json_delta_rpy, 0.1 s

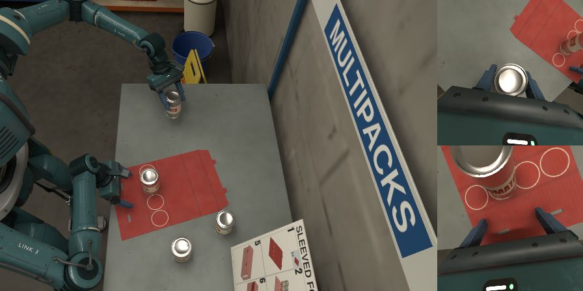R 343 -21 837, 45 4 -89, 9 -100 0, 103. L 500 250 955, 30 -39 -87, -79 -61 0, 56. Base. Camera 513 -471 1878, 12 50 -86, 99 -8 9

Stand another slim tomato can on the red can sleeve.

{"right": {"position": {"x": -3.4, "y": 6.1, "z": 0.0}, "rotation": {"roll": 0.0, "pitch": 0.0, "yaw": -1.3}, "grip": 0.93}, "left": {"grip": 0.41}}
